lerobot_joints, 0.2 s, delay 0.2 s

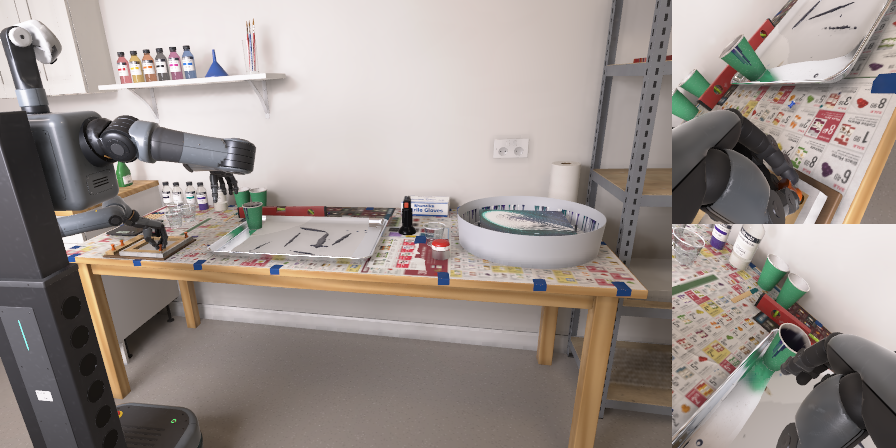R joints 24 75 -41 128 38 -63 63, 536 -239 225, 0 2 -100, 100 2 0, 96, tips 17 -13 122, 29 104 124, 6 107 125, -18 107 121. L joints 1 25 -51 113 0 -55 24, 436 3 53, 8 -4 -100, -81 57 -9, 0, tips 17 -40 121, 25 -61 125, 6 -45 120, -14 -43 56. Torso joints 717. Base. Camera -929 -974 603, 93 19 -31, 18 -98 -6
{"right_j1.pos": 23.7, "right_j2.pos": 75.2, "right_j3.pos": -40.8, "right_j4.pos": 128.2, "right_j5.pos": 37.7, "right_j6.pos": -62.7, "right_j7.pos": 62.7, "right_grip.pos": 100, "right_thumb_x.pos": 16.8, "right_thumb_y.pos": -12.7, "right_thumb_z.pos": 121.9, "right_index_x.pos": 28.9, "right_index_y.pos": 104.1, "right_index_z.pos": 124.2, "right_middle_x.pos": 5.6, "right_middle_y.pos": 107.1, "right_middle_z.pos": 124.6, "right_ring_x.pos": -18.0, "right_ring_y.pos": 106.9, "right_ring_z.pos": 121.1, "left_j1.pos": 0.8, "left_j2.pos": 24.5, "left_j3.pos": -50.6, "left_j4.pos": 112.6, "left_j5.pos": -0.4, "left_j6.pos": -54.5, "left_j7.pos": 23.7, "left_grip.pos": 0, "left_thumb_x.pos": 17.2, "left_thumb_y.pos": -40.4, "left_thumb_z.pos": 120.8, "left_index_x.pos": 24.8, "left_index_y.pos": -61.1, "left_index_z.pos": 125.1, "left_middle_x.pos": 5.6, "left_middle_y.pos": -45.1, "left_middle_z.pos": 120.2, "left_ring_x.pos": -13.6, "left_ring_y.pos": -42.9, "left_ring_z.pos": 56.3, "t1.pos": 716.7, "forward.pos": 0.0, "left.pos": 0.0, "turn_left.pos": 0.0}

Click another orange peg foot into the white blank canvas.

{"right_j1.pos": 23.9, "right_j2.pos": 75.0, "right_j3.pos": -41.0, "right_j4.pos": 127.7, "right_j5.pos": 38.0, "right_j6.pos": -62.7, "right_j7.pos": 62.4, "right_grip.pos": 100, "right_thumb_x.pos": 16.7, "right_thumb_y.pos": -12.7, "right_thumb_z.pos": 122.2, "right_index_x.pos": 28.6, "right_index_y.pos": 105.5, "right_index_z.pos": 123.9, "right_middle_x.pos": 5.6, "right_middle_y.pos": 107.0, "right_middle_z.pos": 124.6, "right_ring_x.pos": -18.0, "right_ring_y.pos": 106.8, "right_ring_z.pos": 121.1, "left_j1.pos": 0.8, "left_j2.pos": 24.1, "left_j3.pos": -50.9, "left_j4.pos": 110.3, "left_j5.pos": -0.4, "left_j6.pos": -53.4, "left_j7.pos": 23.7, "left_grip.pos": 0, "left_thumb_x.pos": 24.6, "left_thumb_y.pos": -80.4, "left_thumb_z.pos": 94.5, "left_index_x.pos": 22.8, "left_index_y.pos": -31.2, "left_index_z.pos": 111.1, "left_middle_x.pos": 5.6, "left_middle_y.pos": -32.2, "left_middle_z.pos": 110.2, "left_ring_x.pos": -13.4, "left_ring_y.pos": -42.7, "left_ring_z.pos": 56.4, "t1.pos": 715.8, "forward.pos": 0.0, "left.pos": 0.0, "turn_left.pos": 0.0}
